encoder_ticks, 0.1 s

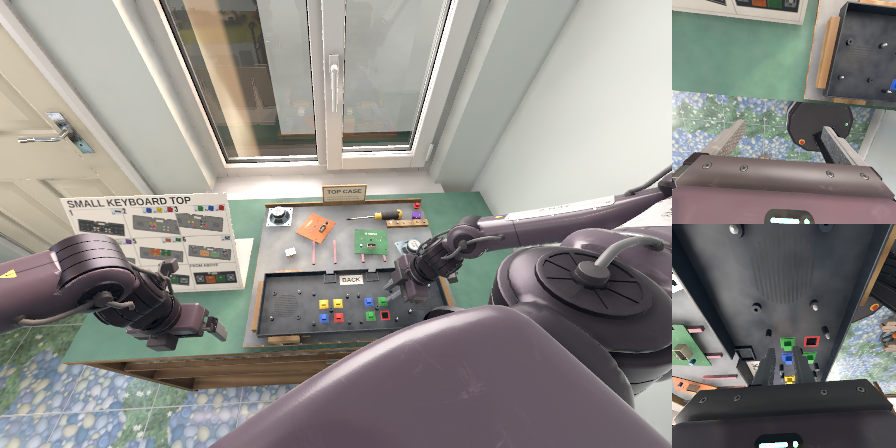R joints 72 99 -122 122 -27 -4 38, 279 -326 69, 21 34 -92, -87 49 -2, 24. L joints 104 32 -121 114 -64 2 139, 404 123 174, 0 0 -100, -50 -86 0, 110. Torso joints 768. Base. Head -33 51. Camera 118 -43 733, 52 -34 -78, -55 -84 0
2866,3176,659,3436,1742,2002,2480,24,3234,2416,670,3349,1321,2067,3628,110,768,0,0,2048,1670,2629

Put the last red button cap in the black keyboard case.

2879,3192,716,3418,1671,2008,2407,24,3234,2415,670,3347,1321,2068,3628,110,768,0,0,2048,1670,2629
